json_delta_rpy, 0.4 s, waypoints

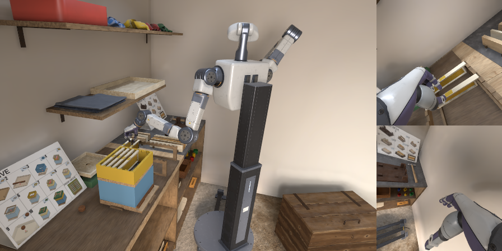R 413 -470 462, 0 0 -100, 100 0 0, 96, tips 15 -12 123, 21 106 124, 4 106 125, -13 107 122, -28 104 102. L 389 564 169, 0 0 -100, -71 -70 0, 7, tips 15 -31 125, 16 -63 126, 7 -44 74, -10 -40 66, -21 -39 59. Base. Camera -990 971 835, 80 -49 -36, -50 -86 5

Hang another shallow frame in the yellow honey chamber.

{"right": {"position": {"x": -0.7, "y": 0.1, "z": 0.3}, "rotation": {"roll": 0.1, "pitch": -0.1, "yaw": 0.0}}, "left": {"position": {"x": 6.4, "y": -3.2, "z": -20.3}, "rotation": {"roll": 0.1, "pitch": -0.2, "yaw": 0.0}, "thumb": {"thumb_x": -0.1, "thumb_y": -0.1, "thumb_z": 0.0}, "index": {"index_x": -0.1, "index_y": -0.2, "index_z": -0.1}, "middle": {"middle_x": 0.0, "middle_y": 0.0, "middle_z": 0.1}, "ring": {"ring_x": -0.1, "ring_y": -0.1, "ring_z": -0.4}, "little": {"little_x": 0.3, "little_y": 0.1, "little_z": 0.0}}, "base": {"forward": 0.0, "left": 0.1, "turn_left": 0.0}}
